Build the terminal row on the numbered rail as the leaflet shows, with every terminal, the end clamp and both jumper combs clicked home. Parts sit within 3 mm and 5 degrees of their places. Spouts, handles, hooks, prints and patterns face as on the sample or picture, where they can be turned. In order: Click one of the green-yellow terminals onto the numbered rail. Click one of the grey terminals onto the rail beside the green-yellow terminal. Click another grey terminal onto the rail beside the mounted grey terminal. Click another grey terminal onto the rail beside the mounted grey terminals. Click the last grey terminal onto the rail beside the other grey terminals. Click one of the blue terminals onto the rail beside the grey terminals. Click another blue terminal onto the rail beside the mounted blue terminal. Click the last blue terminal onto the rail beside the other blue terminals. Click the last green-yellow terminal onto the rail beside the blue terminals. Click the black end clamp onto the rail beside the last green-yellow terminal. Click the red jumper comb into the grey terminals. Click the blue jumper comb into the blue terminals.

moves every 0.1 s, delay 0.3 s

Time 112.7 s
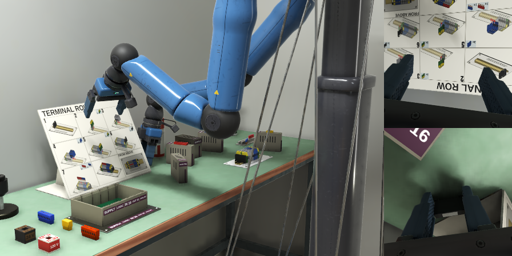C512 R460617687481598490545499411041e540534662 L435561621463574556417500445094e520553556

R530462512500495500500
R537464514500495500500
R541469515500495500500
R544475516500495500500
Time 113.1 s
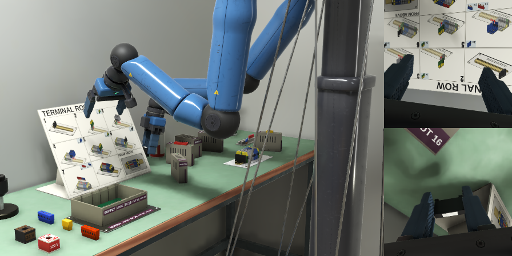C512 R464606689481598490549500413041e547539660 L435561621463574556417500445094e520553556

R547481517500495500500
R550489517500494500500
R551497516499494499500
R552505515499494499500
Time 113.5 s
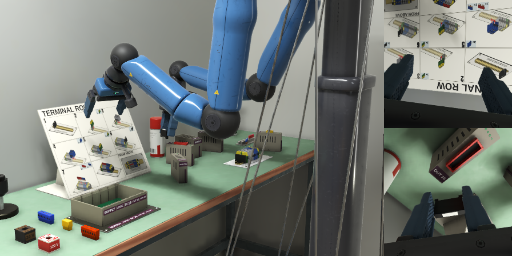C512 R482592695481597489555501417041e560546659 L435560621463574556417500445094e520553556

R552511515500494500500
R550514515501494500500
R550515515500494499500
R550516515500494499500
